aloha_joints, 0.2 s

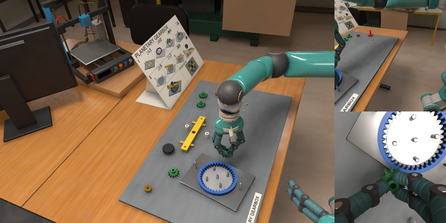R joints 109 41 -57 80 82 -103 52, 581 -66 842, 0 1 -100, 99 15 0, 5, tips 0 -11 145, 12 11 147, -12 12 146. L joints 42 45 25 125 -58 89 -129, 374 170 958, -4 -96 -26, -100 5 -5, 126, tips 0 75 145, 12 -74 147, -12 -74 147. Torso joints 336. Base. Camera 634 577 1575, 15 -74 -65, -99 -10 -12
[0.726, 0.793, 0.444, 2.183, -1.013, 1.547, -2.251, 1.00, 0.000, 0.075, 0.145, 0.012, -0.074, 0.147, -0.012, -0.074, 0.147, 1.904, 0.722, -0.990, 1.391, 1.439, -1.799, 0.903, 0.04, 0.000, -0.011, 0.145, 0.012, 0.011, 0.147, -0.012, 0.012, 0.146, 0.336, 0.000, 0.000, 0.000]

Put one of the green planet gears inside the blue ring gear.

[0.726, 0.793, 0.444, 2.184, -1.014, 1.546, -2.250, 1.00, 0.000, 0.075, 0.145, 0.012, -0.074, 0.147, -0.012, -0.074, 0.147, 1.920, 0.616, -1.011, 1.309, 1.403, -1.776, 0.944, 0.00, 0.000, -0.005, 0.143, 0.012, 0.006, 0.145, -0.012, 0.008, 0.145, 0.336, 0.000, 0.000, 0.000]
